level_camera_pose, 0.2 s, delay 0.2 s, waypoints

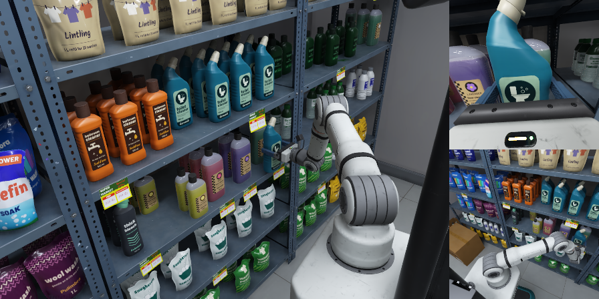R 167 788 1417, -72 1 70, 70 1 72, 98. Base. Camera 921, -3 49 87, 100 6 0
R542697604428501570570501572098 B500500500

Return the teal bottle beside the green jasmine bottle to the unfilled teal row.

R545686585428500569569499572089
